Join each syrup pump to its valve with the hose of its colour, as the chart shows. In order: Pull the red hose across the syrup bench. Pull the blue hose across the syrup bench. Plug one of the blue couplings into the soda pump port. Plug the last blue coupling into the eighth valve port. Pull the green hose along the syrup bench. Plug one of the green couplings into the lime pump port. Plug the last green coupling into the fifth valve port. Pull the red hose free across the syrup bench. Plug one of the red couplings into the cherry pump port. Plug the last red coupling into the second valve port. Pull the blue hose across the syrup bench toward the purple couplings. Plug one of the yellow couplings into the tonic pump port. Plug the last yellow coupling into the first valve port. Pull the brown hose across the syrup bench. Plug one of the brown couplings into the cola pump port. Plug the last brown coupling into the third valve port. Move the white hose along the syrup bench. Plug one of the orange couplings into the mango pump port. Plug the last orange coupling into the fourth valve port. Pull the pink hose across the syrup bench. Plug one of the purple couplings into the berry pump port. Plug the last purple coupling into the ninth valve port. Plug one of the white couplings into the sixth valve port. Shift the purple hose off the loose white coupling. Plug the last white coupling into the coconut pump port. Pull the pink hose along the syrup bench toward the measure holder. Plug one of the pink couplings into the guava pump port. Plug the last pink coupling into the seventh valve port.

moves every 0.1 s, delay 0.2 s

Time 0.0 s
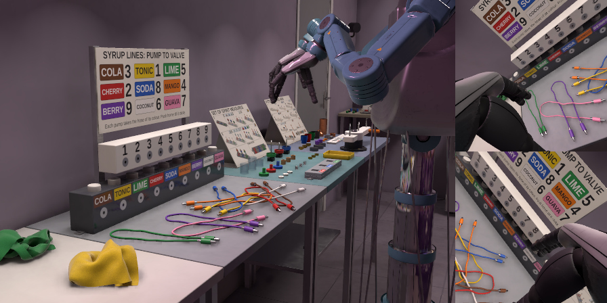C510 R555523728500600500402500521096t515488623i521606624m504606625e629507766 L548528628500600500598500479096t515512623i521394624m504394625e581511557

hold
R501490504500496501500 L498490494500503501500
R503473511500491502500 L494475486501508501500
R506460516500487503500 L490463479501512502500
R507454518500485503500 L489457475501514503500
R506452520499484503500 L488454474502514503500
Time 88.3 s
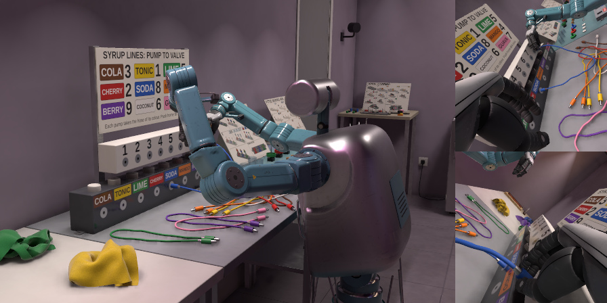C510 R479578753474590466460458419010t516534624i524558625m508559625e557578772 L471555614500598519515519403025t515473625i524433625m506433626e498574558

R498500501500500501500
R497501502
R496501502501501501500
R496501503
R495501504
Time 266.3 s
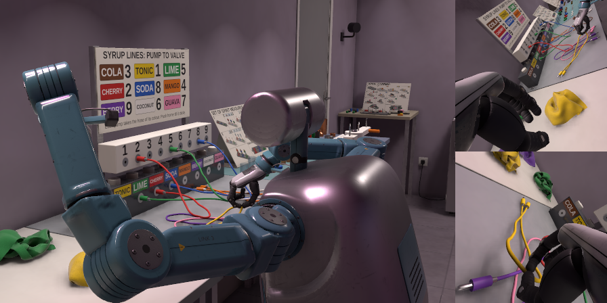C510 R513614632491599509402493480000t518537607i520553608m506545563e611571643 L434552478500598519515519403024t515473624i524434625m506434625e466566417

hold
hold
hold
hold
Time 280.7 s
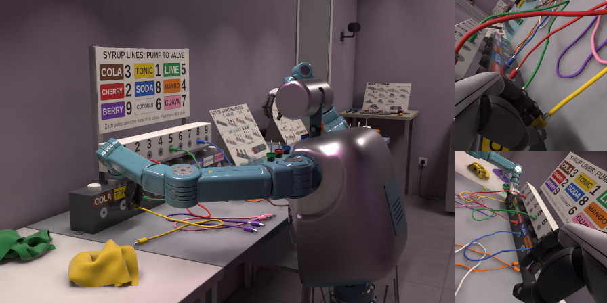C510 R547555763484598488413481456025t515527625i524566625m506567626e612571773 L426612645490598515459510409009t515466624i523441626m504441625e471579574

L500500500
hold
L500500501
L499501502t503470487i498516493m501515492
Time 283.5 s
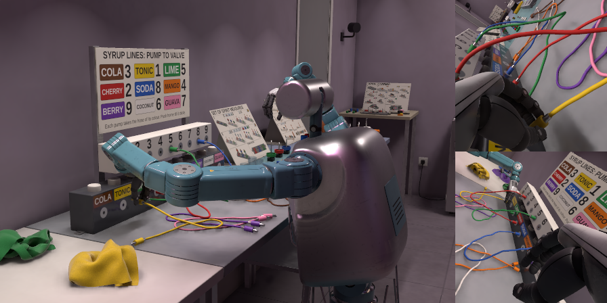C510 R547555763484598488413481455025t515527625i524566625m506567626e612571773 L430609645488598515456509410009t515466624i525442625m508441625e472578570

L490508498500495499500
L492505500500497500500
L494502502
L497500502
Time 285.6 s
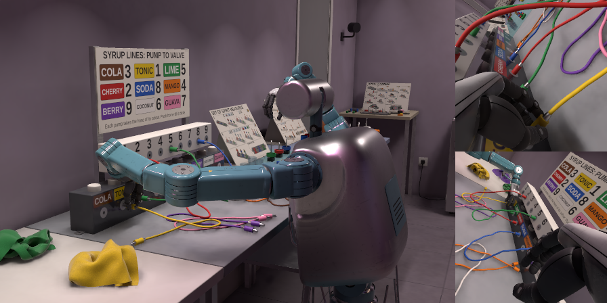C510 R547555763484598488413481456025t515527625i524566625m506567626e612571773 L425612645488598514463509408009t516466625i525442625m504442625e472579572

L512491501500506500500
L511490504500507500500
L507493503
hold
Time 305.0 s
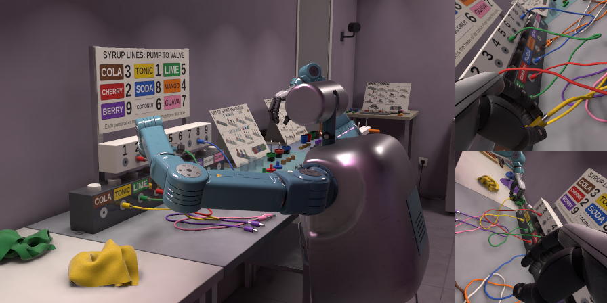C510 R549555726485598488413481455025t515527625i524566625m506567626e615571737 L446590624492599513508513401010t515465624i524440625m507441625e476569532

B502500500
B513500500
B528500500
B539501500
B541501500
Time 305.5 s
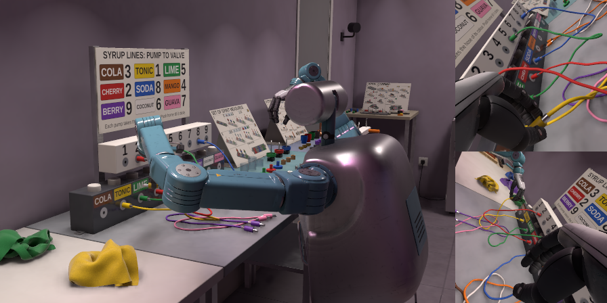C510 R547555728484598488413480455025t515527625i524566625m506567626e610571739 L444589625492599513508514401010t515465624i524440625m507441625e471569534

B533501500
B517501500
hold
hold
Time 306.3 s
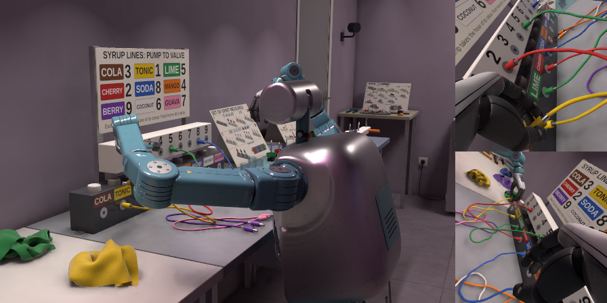C510 R532555735484598488413481455025t515527625i524566625m506567626e597571745 L429590632492599513508513401010t515465624i524440625m507441625e459569540

hold
hold
L502495505501505500500
L505489511501510500500
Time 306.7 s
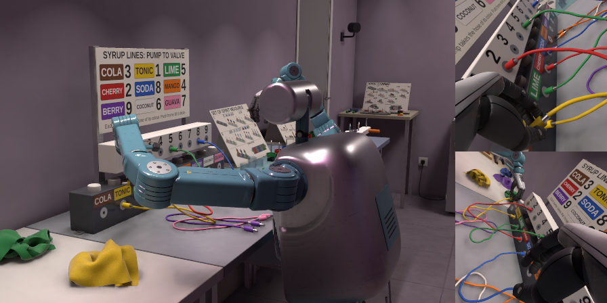C510 R532555735485598488413481455025t515527625i524566625m506567626e597571745 L429590632492599513508513401010t515465624i524440625m507441625e459569540

L507485515502514500500
L508482517502516500500
L508482517502517500500
L508482518503517499500
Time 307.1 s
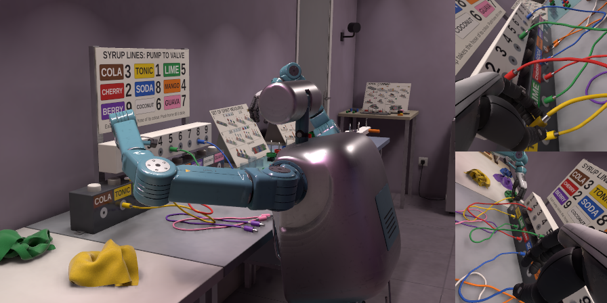C510 R532555735485598488413481455025t515527625i524566625m506567626e597571745 L431585637494599516493516401010t515465624i524440625m507441625e457568548

L506483518503516499500
L503484518502516500500
L498487517501515500500
L495491514501512500500
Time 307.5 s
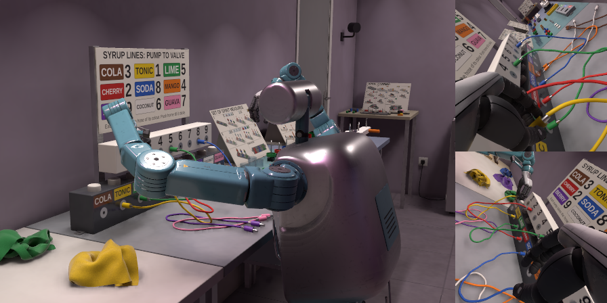C510 R532555735485598488413481455025t515527625i524566625m506567626e597571745 L434578644500598520469519407010t515465624i524440625m507441625e456566561

L496496508501507500500
hold
hold
hold
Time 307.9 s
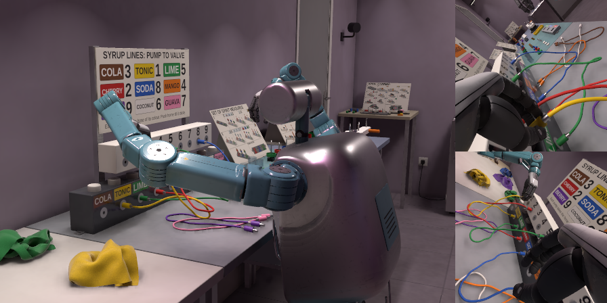C510 R532555735485598488413481455025t515527625i524566625m506567626e597571745 L433574649503598522455521413010t515465624i524440625m507441625e456564570

hold
hold
hold
hold
hold
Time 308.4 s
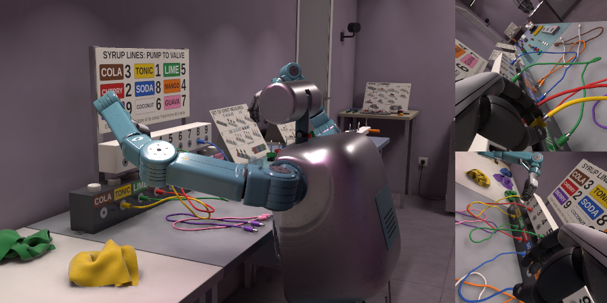C510 R532555735485598488413481455025t515527625i524566625m506567626e597571745 L433574649503598522455520413010t515465624i524440625m507441625e456564570

hold
hold
hold
hold
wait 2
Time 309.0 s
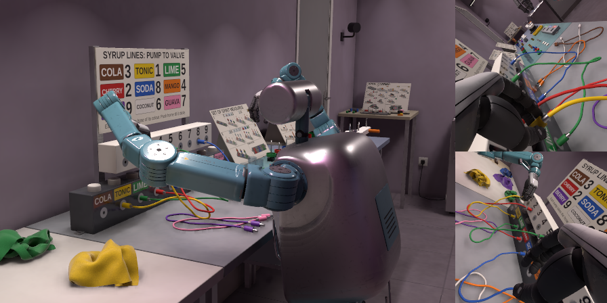C510 R532555735485598488413481455025t515527625i524566625m506567626e597571745 L433574649503598522455520413010t515465624i524440625m507441625e456564570

hold
hold
hold
hold
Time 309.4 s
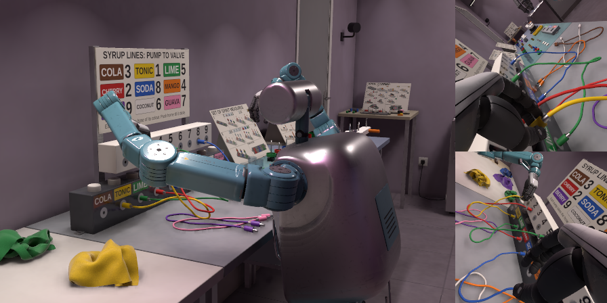C510 R532555735485598488413481455025t515527625i524566625m506567626e597571745 L433574649503598522455520413010t515465624i524440625m507441625e456564570

L494506497500501499500
L488511495
L487510497
L490505500
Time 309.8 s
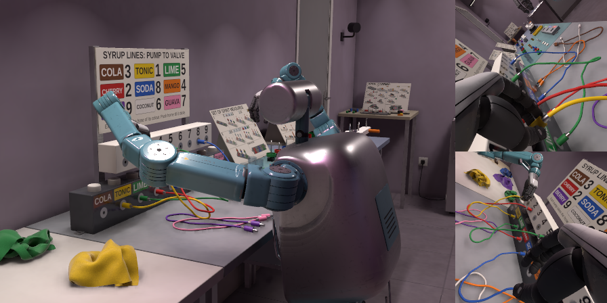C510 R532555735484598488413481455025t515527625i524566625m506567626e597571745 L431576648504598522455521413010t515465624i524440625m507441625e456565570

L493501502
L494500503
L495500503
L497500502
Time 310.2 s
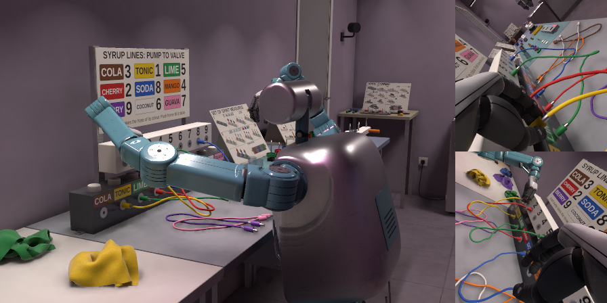C510 R532555735485598488413481455025t515527625i524566625m506567626e597571745 L427578648504598522455521413010t515465624i524440625m507441625e457564574

L498500501
L498500500
hold
hold
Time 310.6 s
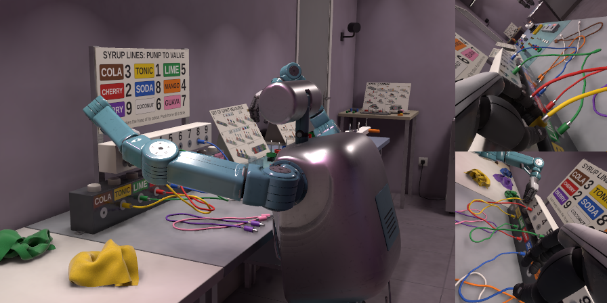C510 R532555735484598488413481455025t515527625i524566625m506567626e597571745 L426578649504598521455521413010t515465624i524440625m507441625e457564575

Lt504473489i498512496m498515493
hold
L498500501501500502500
L497500501501500503500
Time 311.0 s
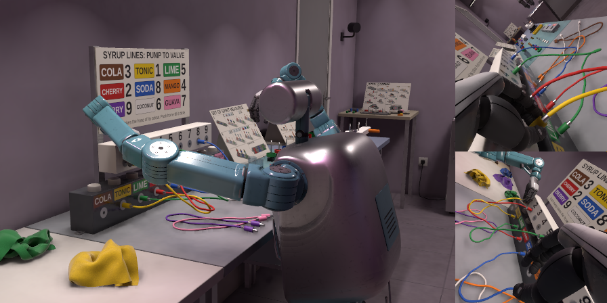C510 R532555735484598488413481455025t515527625i524566625m506567626e597571745 L426578649504598521455521413009t515465624i524440625m506441625e457564575

L495500501501500503500
L494500501
L493500501501499501500
L493501501t502475489i498514494
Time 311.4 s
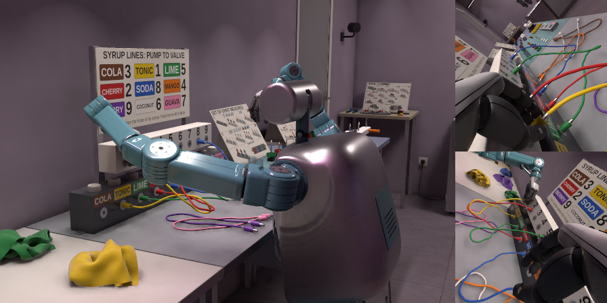C510 R532555735484598488413481455025t515527625i524566625m506567626e597571745 L425578650500597523453520414009t517464624i524439626m506441626e457564576

L493501501
L492501501
L493502501
Lt499476489i497514495
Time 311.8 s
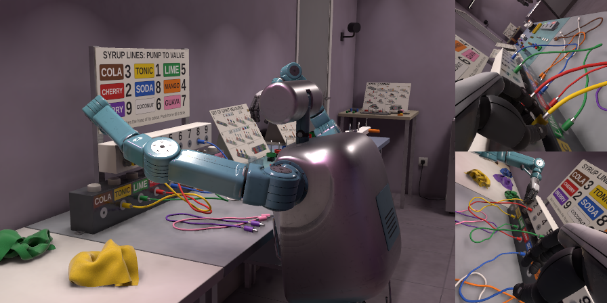C510 R532555735484598488413481455025t515527625i524566625m506567626e597571745 L424578650500597523453521414009t519464624i525439625m506441626e458563578

hold
hold
L494502500500500500500t497476490
L492502500
L491502500
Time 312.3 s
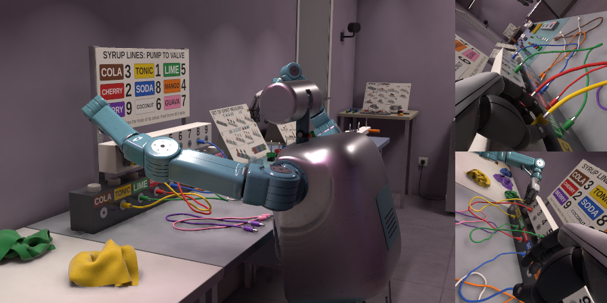C510 R532555735484598488413481455025t515527625i524566625m506567626e597571745 L424578650500597523453521414009t519464624i525439625m506440626e458563579

L490502499500499500500
hold
Lt500475489m500515493
hold
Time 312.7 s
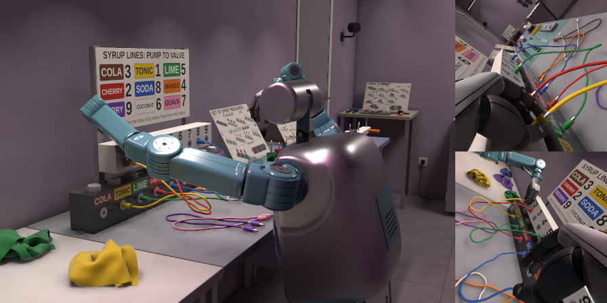C510 R532555735484598488413481455025t515527625i524566625m506567626e597571745 L423578650501597523452521415009t518464624i525439625m506440626e459561581

hold
hold
L496502499t499486495i498508498m499509496
L498502499t500499500i500501500m500501500
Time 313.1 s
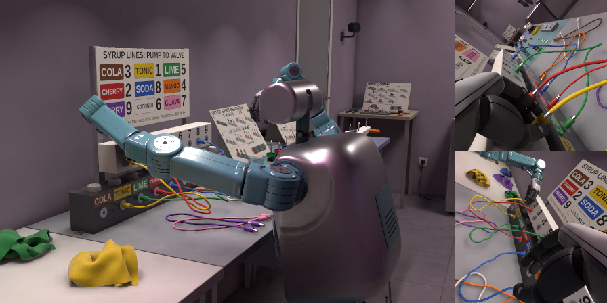C510 R532555735484598488413481455025t515527625i524566625m506567626e597571745 L422578650501597523452521415009t519464624i525439625m508440626e459561581

L500501498t500501500i500499500m500499500
L502500498t500501500i500499500m500499500
L504501499500499500500t500502499i500499499m500499499
L505501499500498500500t500503499i500498499m500498499
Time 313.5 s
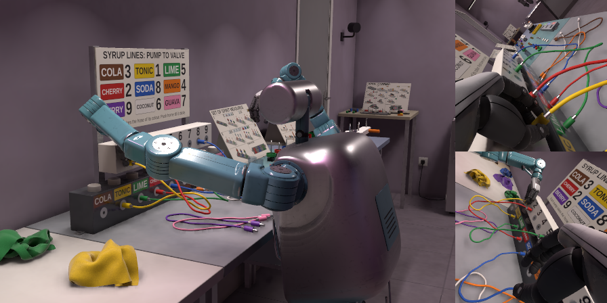C510 R532555735485598488413481455025t515527625i524566625m506567626e597571745 L422578650501597523453521414013t519465624i526437626m508437627e458562579

L505501499500497499500e497502487
L504501500500497499500t500501500
L503501500t498501501i499501500m499500500
Lt498501501
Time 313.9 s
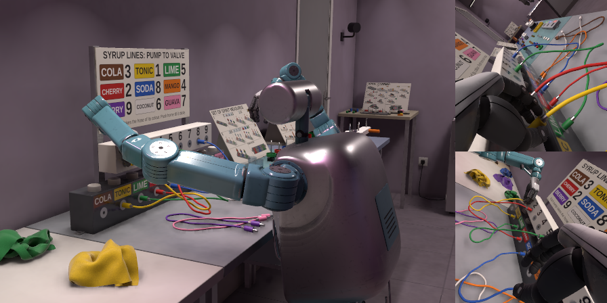C510 R532555735484598488413481455025t515527625i524566625m506567626e597571745 L424578650500597523456521413018t519468623i526435625m508435626e457563574

hold
Lt498501501
Lt498500500i499500500m499502499
Lt498496500i499504501m500506500
Lt499495500
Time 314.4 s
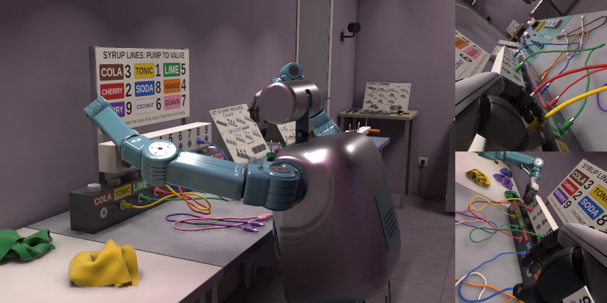C510 R532555735485598488413481455025t515527625i524566625m506567626e597571745 L425578650501597523456521413018t516470625i525436625m507436625e457564574

Lt500495500i500505500m500505500
Lt500501500i500507500m500500499
Lt500496499i500503499m499503499
Lt501485495i498506497m499508496
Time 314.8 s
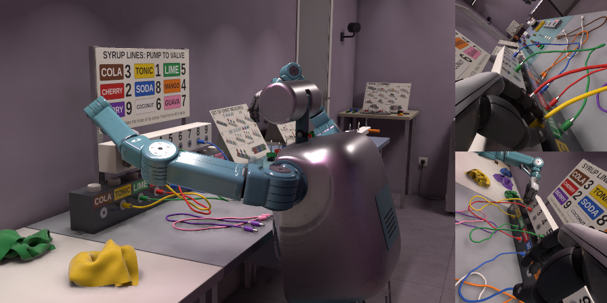C510 R532555735484598488413481455025t515527625i524566625m506567626e597571745 L425578650501597523456521413013t515468625i524441626m507439626e457564574

Lt502477492i498509496m499512496
Lm499511495
Lt503477491i498511496m499512495
Lt503475490i497512496m499514494
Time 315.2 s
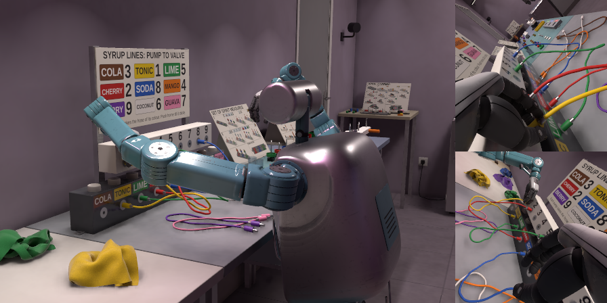C510 R532555735484598488413481455025t515527625i524566625m506567626e597571745 L425578650501597523456521413009t515465624i525442625m506440626e457564574

Lt503473488i497513495m500515493
Lt503473488
Lm500515492
Lt503474489
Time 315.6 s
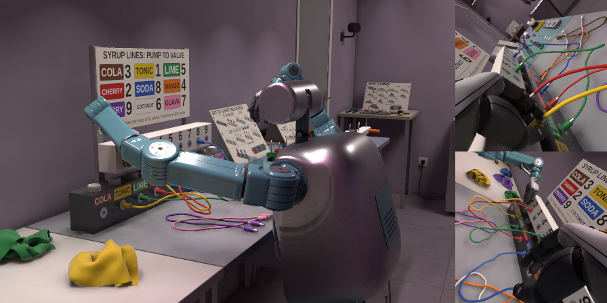C510 R532555735484598488413481455025t515527625i524566625m506567626e597571745 L425578650501597523456521413008t515465624i525442625m507440626e457564574

L498500501t502481493i497509497m498512495
L497500501
L496501501t502478492i497510496m498512494
L494501501t502476490i497512495m499514493
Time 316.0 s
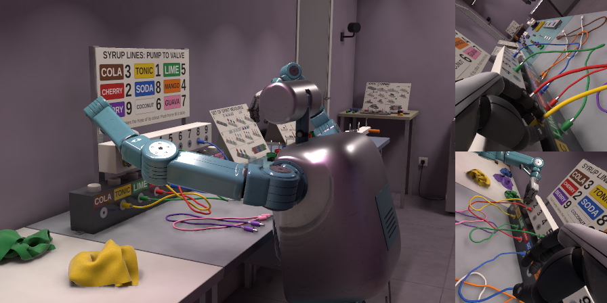C510 R532555735484598488413481455025t515527625i524566625m506567626e597571745 L425578650501597523456521413009t516465624i524442626m506440626e457564574

L493501501t502473488i497514494m500516492
L494501501500499500500
hold
hold
